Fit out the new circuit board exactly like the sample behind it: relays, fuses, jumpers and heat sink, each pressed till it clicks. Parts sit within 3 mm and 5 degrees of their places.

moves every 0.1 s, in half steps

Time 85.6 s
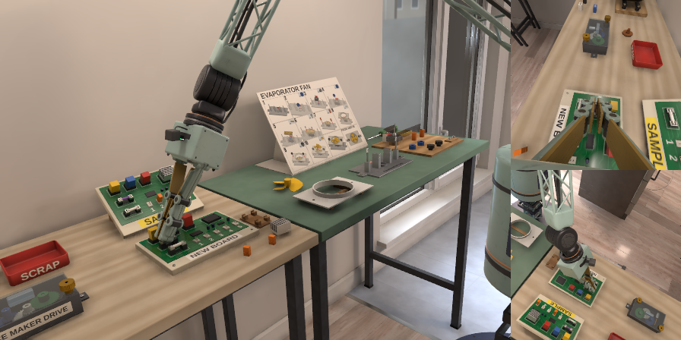C518 R444600456460585465434500576005e548434482

hold
hold
hold
hold
hold
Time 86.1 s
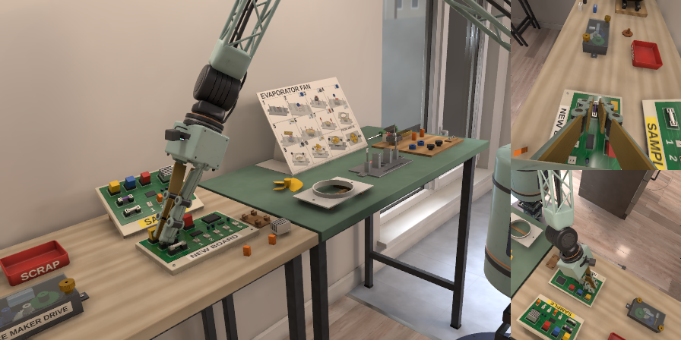C518 R444600456460585465434500575014e548434482

R500486500
R502470499500502500500
R512450498500512500500
R523444494499524498512
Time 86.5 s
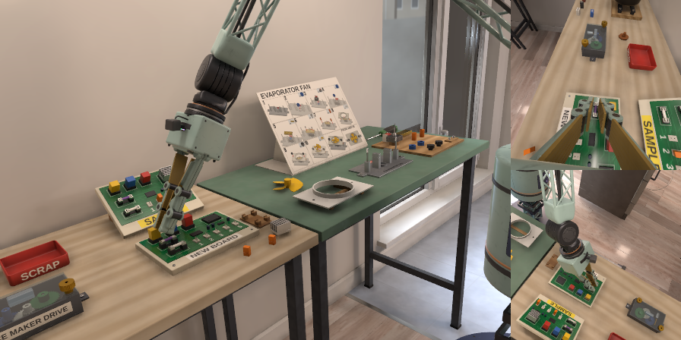C518 R445593456458585467439500579014e552430481

R539450489501532496500
R549468488500536494500
R553482487500538494500
R555490488499538492500
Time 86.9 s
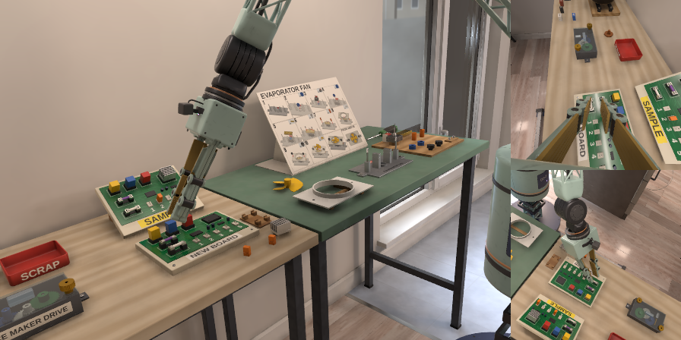C518 R455586453454586478462503592026e562419475

R553498487501538491500
R553502487502538493500
R553504487502538493500
R556506490503538495500
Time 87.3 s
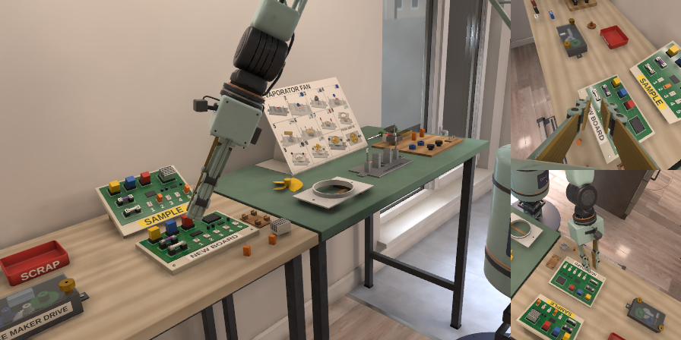C518 R465585451453588491489504599026e569413467

R558508489503538495500
R559510487501538497500
R561508488503540501500
R563508486503538503500
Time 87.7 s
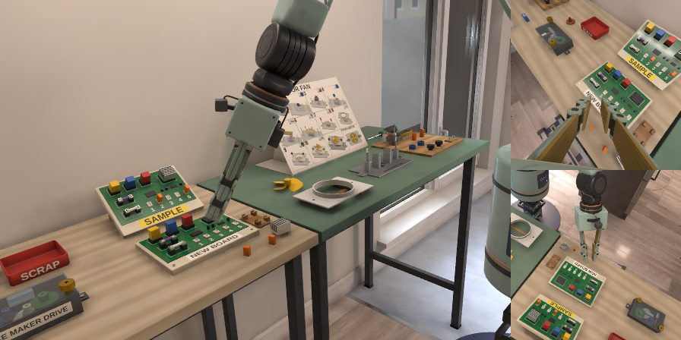C518 R475585449453588503513504599026e575410458

R565514485504538501500
R563522486504536501500
R546536491506530498500
R524544496506524498500
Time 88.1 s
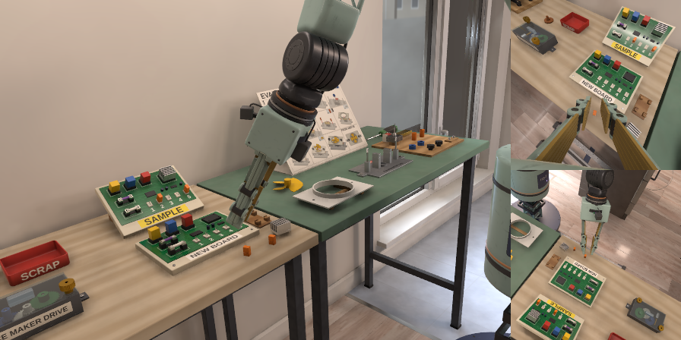C518 R487589446454587518539502592026e577410448

R508542499505514496500
R504530499
R501516502
R498508501
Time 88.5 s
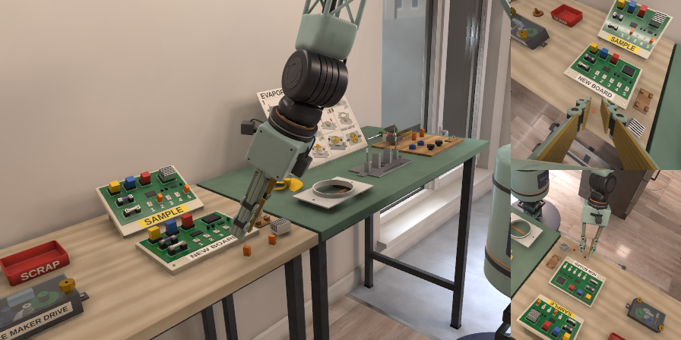C518 R488595446456587521543500590026e573414444

hold
hold
hold
R500510500
R499520498500496500500
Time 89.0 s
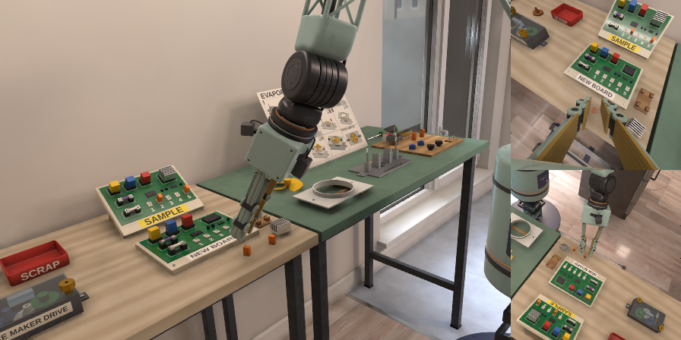C518 R488596446456587521542500591026e572415444

R499530498500494500500
R501534497500492500500
R499534498
R500526500
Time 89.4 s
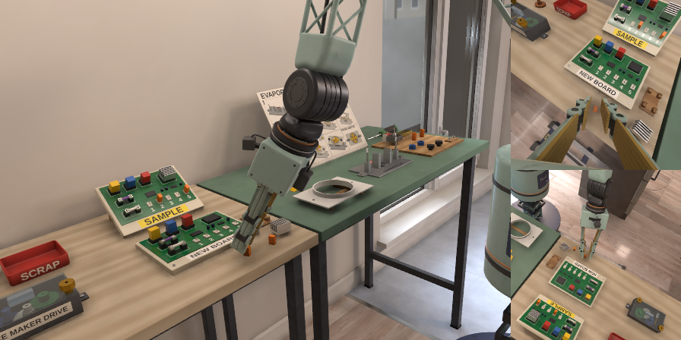C518 R488602446455587519539499592026e567419443

R500512500
R500506500
hold
hold
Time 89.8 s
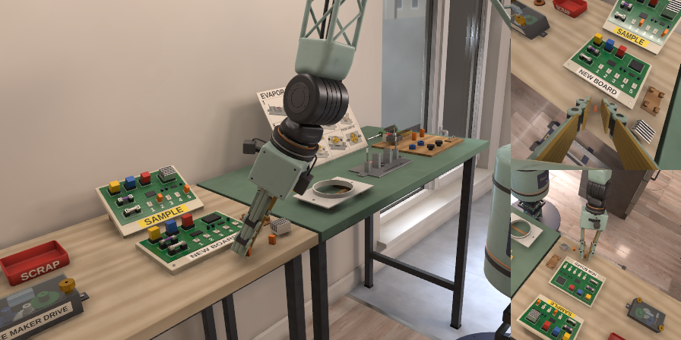C518 R488604446455587519539500592026e566420442

hold
R500500500498500501474
R500500500
R500500500500500500500
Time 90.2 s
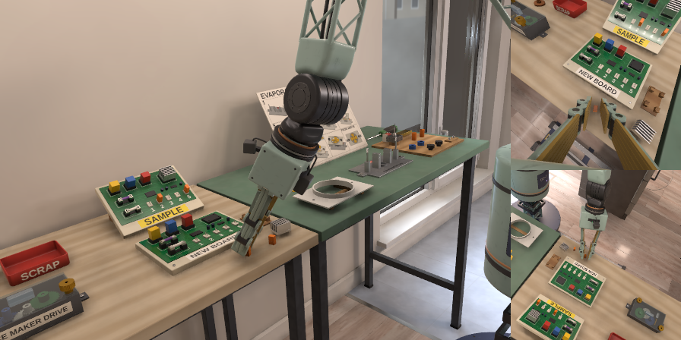C518 R488604446455587518539500592017e566420443

hold
R500500500
hold
hold
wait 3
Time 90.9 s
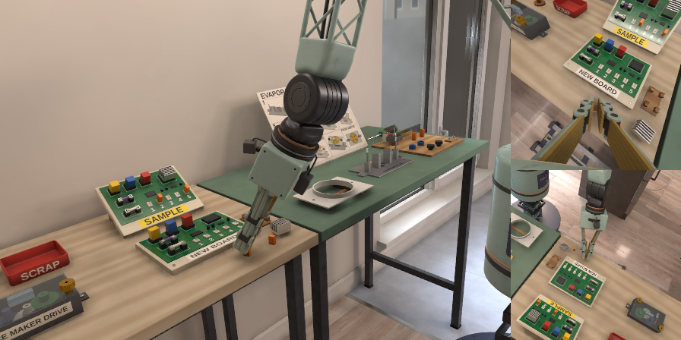C518 R488604446455587519539500592008e566420443

R500484500
R500468500
R499452503500506500500
R492448507500514500500
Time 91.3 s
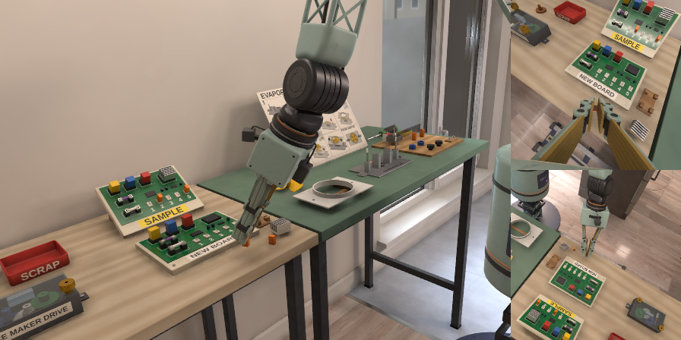C518 R487597446455587520541501591008e570416444

R482448515499522498500
R466456526502526499500
R447470539502532499500
R435482547503536501500
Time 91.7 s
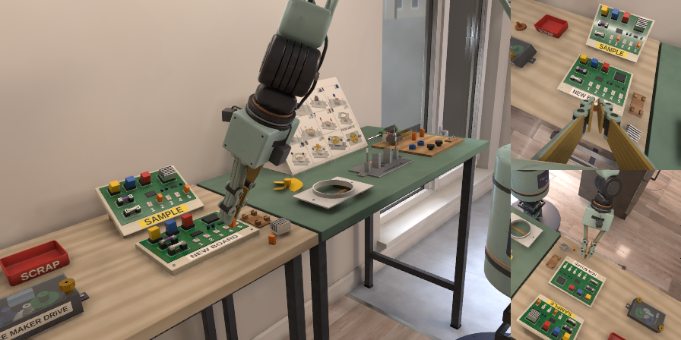C518 R479589452461588528559500581008e573414446

R429496553501538502500
R428504556501536502500
R441524545503526503500
R459538530503514503500
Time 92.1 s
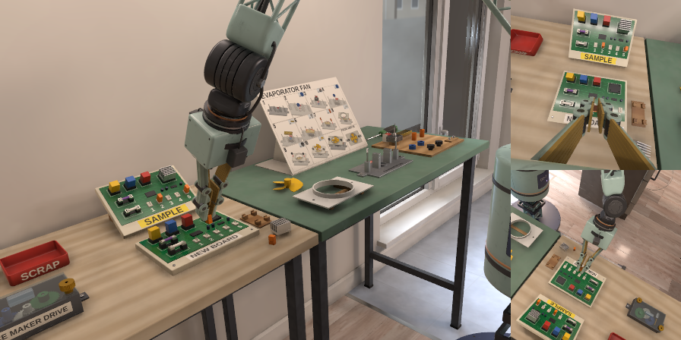C518 R467590461469589535574499567008e562422449

R482538515
R495528504
hold
R502504499
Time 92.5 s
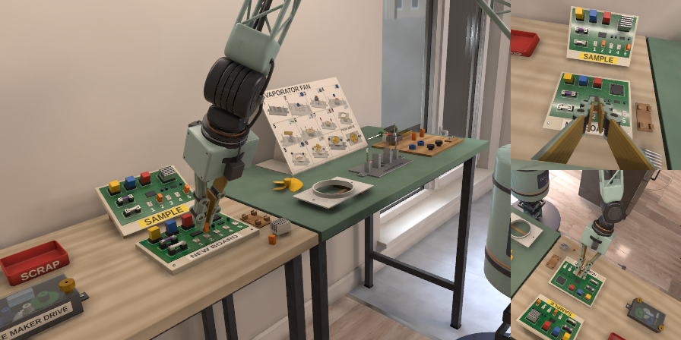C518 R464596463468587537576500566008e558427448

hold
hold
hold
R498504501
R498508501
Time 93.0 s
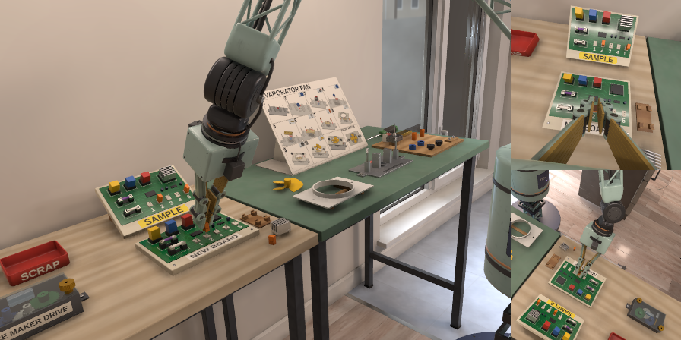C518 R464597463468587537576500566008e558427448

R498510501
R500510500
hold
hold
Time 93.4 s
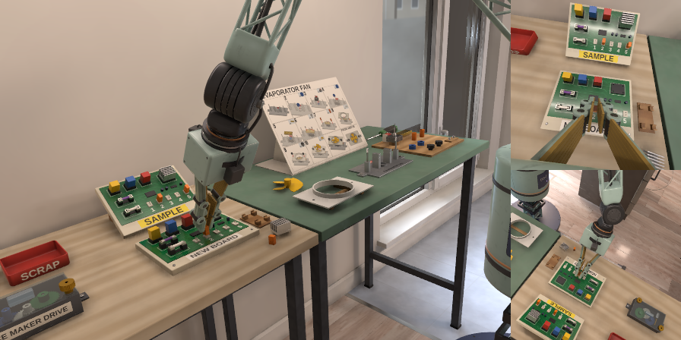C518 R464599463468587537576500566008e557428448

hold
hold
R500510500500500500507
R500518500
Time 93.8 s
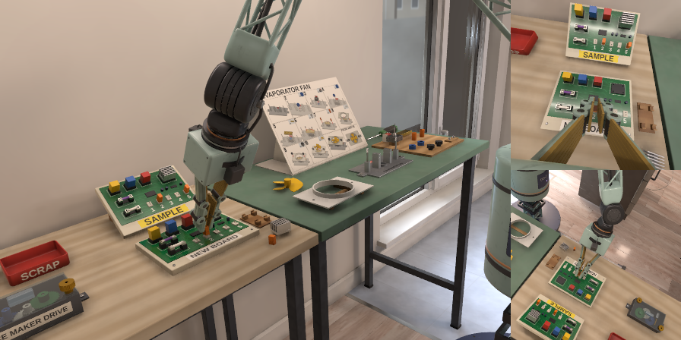C518 R464599463468587537576500566008e556428448

R500516500
R500514500
hold
hold
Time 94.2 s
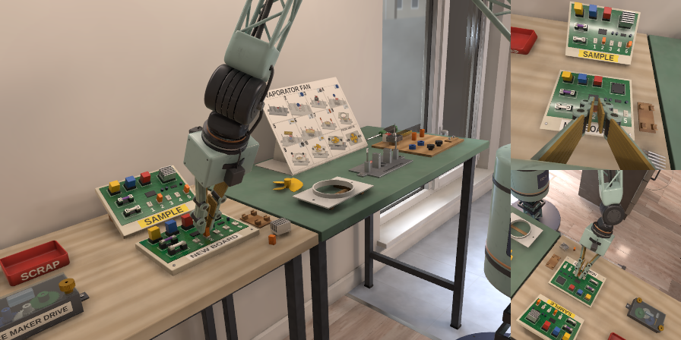C518 R464599463468587537576500565009e556429448

hold
hold
R500506500
R500500500
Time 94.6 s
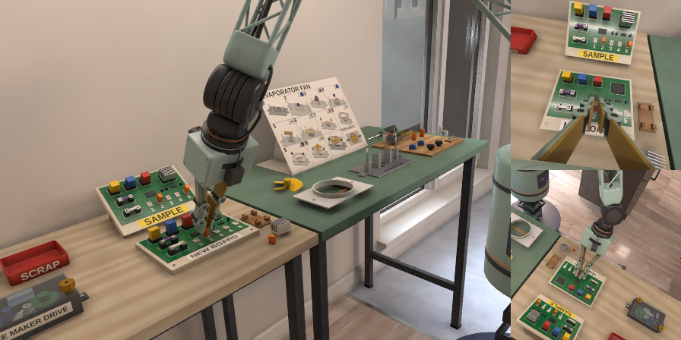C518 R464599463468587537576500565009e556428448

R500498500
hold
hold
hold
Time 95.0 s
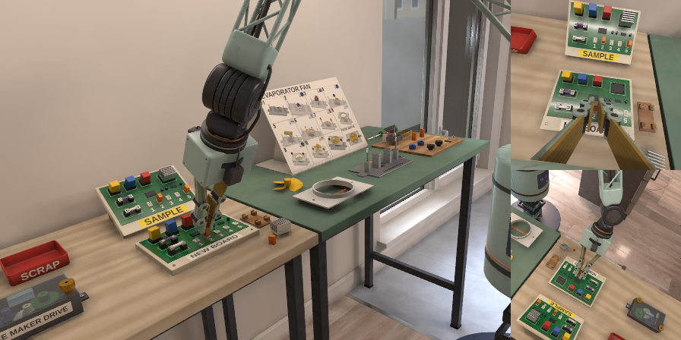C518 R464599463468587537576500565009e556428448

R500506500
R500512500
R500508500
R500504500501500504510
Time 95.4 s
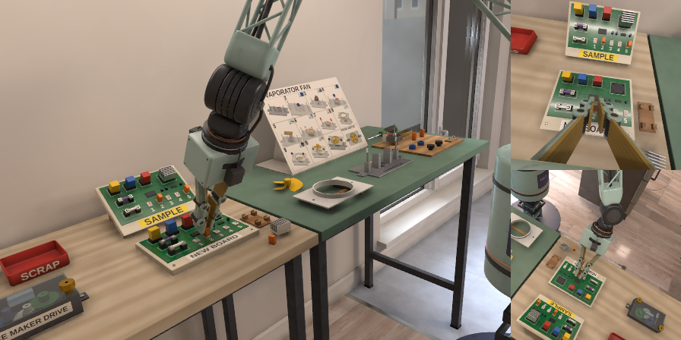C518 R464599463467587537575501566009e556428448

R500502500499500496509
hold
R501502502499500498500
R500500500
